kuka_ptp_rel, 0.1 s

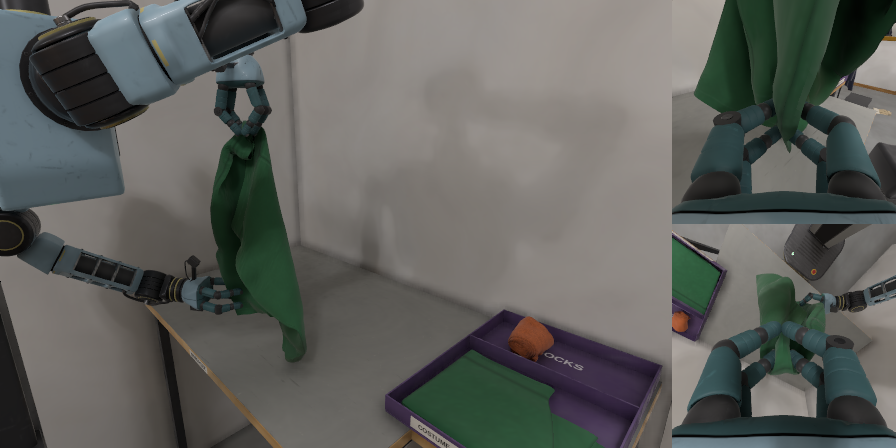R joints 115 33 -87 114 -64 96 139, 353 -64 550, 0 0 -100, -57 82 0, 0, tips 19 -10 128, 19 5 128, -19 9 129, -19 -10 130. L joints -25 8 -15 84 124 -42 -44, 357 33 158, 64 -77 -9, -77 -64 0, 0, tips 18 10 129, 19 -6 128, -19 -8 129, -19 8 128. Torso joints 934. Base. Camera -54 -747 574, 66 70 -27, 72 -69 -3

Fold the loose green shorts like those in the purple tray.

R: PTP_REL {A1 -0.20, A2 -0.43, A3 -0.21, A4 -0.86, A5 -0.32, A6 0.43, A7 -1.50}
R: GRIP(0.5)
L: PTP_REL {A1 -0.36, A2 0.73, A3 0.09, A4 1.98, A5 -3.28, A6 1.76, A7 3.76}
L: GRIP(0.0)
